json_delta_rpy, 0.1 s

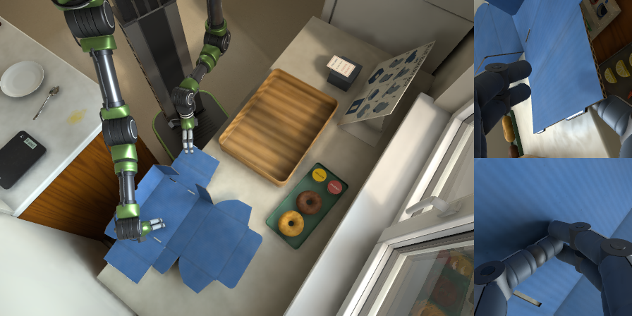R 611 -433 815, -1 54 -84, 21 83 52, 0, tips 0 0 142, 12 5 147, -12 8 146. L 408 -155 850, 74 -45 -50, -43 26 -87, 39, tips 0 29 145, 12 -27 147, -12 -27 147. Base. Camera 999 -258 2120, -32 18 -93, 56 83 -3

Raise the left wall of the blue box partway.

{"left": {"position": {"x": 10.2, "y": -6.6, "z": 18.1}, "rotation": {"roll": -0.9, "pitch": -1.5, "yaw": -2.5}, "grip": 0.41, "thumb": {"thumb_x": 0.0, "thumb_y": 2.5, "thumb_z": 0.1}, "index": {"index_x": 0.0, "index_y": -1.5, "index_z": 0.1}, "middle": {"middle_x": 0.0, "middle_y": -1.5, "middle_z": 0.1}}}
